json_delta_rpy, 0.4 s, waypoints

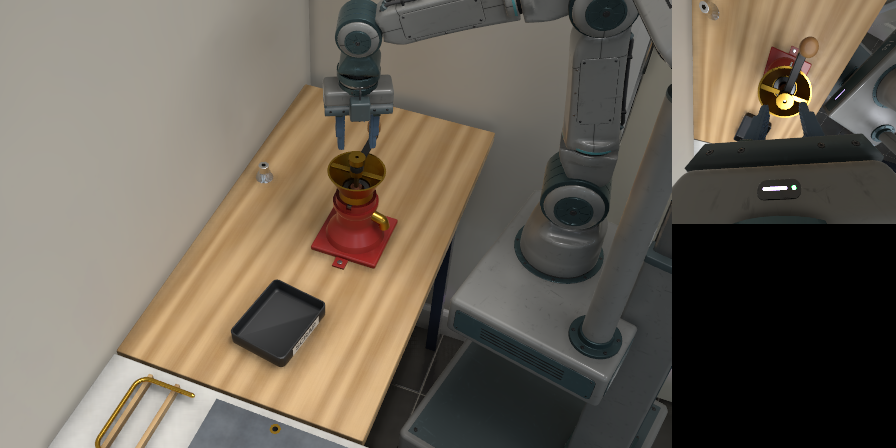R 397 188 243, 0 0 -100, -78 -63 0, 42. Camera -199 1104 1194, 39 -56 -73, -82 -57 0

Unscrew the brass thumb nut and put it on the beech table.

{"arm": {"position": {"x": -1.6, "y": -1.1, "z": -36.6}, "rotation": {"roll": -0.1, "pitch": 0.1, "yaw": -11.5}}}
